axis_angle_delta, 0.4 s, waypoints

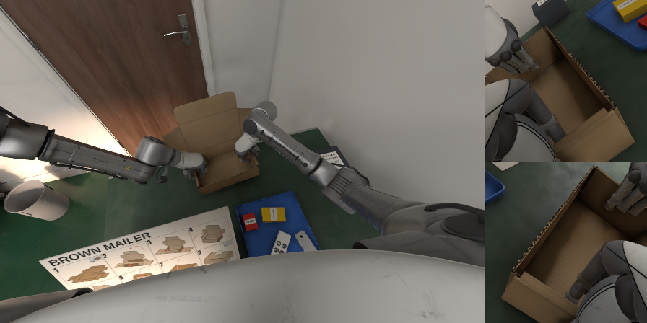R 559 -110 46, 5 -28 -96, -18 94 -28, 2, tips 16 35 133, 18 58 132, 7 49 68, -11 48 62. L 510 110 42, 0 2 -100, -19 98 2, 3, tips 15 -32 134, 19 -52 132, 7 -49 63, -11 -46 60. Base. Head -9 57. Camera 122 -8 728, 53 -8 -84, -15 -99 0

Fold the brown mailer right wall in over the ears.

right position: 0.2 -0.3 0.9; rotation: 0.98 0.14 -0.11 9.1; gripper: 0.0; thumb: 0.1 1.4 -0.5; index: 0.1 -0.4 -0.2; middle: 0.0 -0.1 0.0; ring: 0.0 -0.2 -0.1
left position: 0.0 -0.1 -0.9; rotation: -0.78 0.62 0.04 0.5; gripper: 0.0; thumb: 0.2 -2.0 -0.5; index: 0.1 0.8 -0.3; middle: 0.0 0.0 0.4; ring: 0.0 0.0 0.1
base: 0.1 0.0 0.0
head: -1.0 -0.3
